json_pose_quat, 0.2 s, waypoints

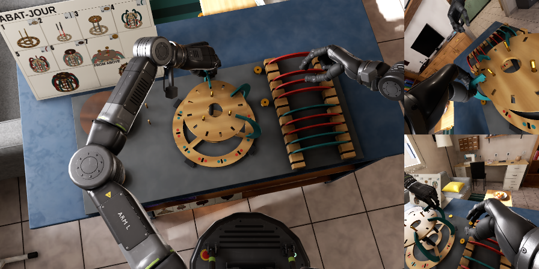R 563 -79 239, -10 69 -71, 97 24 10, 16, tips 15 31 124, 24 62 125, 6 62 125, -10 41 66, -21 39 59. L 590 187 172, 9 -11 -99, -22 97 -13, 0, tips 15 -41 124, 24 -55 126, 6 -56 125, -10 -43 56, -22 -41 51. Base. Camera 138 190 1165, 27 1 -96, 0 -100 -1
{"right": {"position": [0.563, -0.079, 0.239], "rotation": [0.268, -0.556, -0.741, -0.266], "gripper": 0.016, "thumb": [0.015, 0.031, 0.124], "index": [0.024, 0.062, 0.125], "middle": [0.006, 0.062, 0.125], "ring": [-0.010, 0.041, 0.066], "little": [-0.021, 0.039, 0.059]}, "left": {"position": [0.590, 0.187, 0.172], "rotation": [0.039, -0.113, 0.991, -0.061], "gripper": 0.000, "thumb": [0.015, -0.041, 0.124], "index": [0.024, -0.055, 0.126], "middle": [0.006, -0.056, 0.125], "ring": [-0.010, -0.043, 0.056], "little": [-0.022, -0.041, 0.051]}, "base": [0.000, 0.000, 0.000]}

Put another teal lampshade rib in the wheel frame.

{"right": {"gripper": 0.017, "little": [-0.022, 0.039, 0.058]}, "left": {"position": [0.590, 0.186, 0.170], "thumb": [0.017, -0.058, 0.117], "index": [0.022, -0.045, 0.123], "middle": [0.005, -0.049, 0.122], "ring": [-0.010, -0.042, 0.056], "little": [-0.021, -0.041, 0.051]}, "base": [0.000, 0.000, -0.001]}
